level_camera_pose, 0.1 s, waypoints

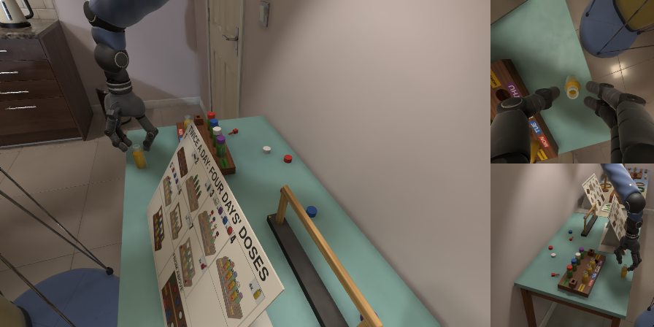R -325 448 636, 0 100 -1, -99 0 10, 44, tips 0 -34 176, 15 33 178, -15 33 177. Camera 543, 4 62 78, 100 -6 0
R419612409500600499401500510044t500500500i500500500m500500500

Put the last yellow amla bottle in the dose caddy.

R418619409500600500401500510041t500499501i500500501m500501501
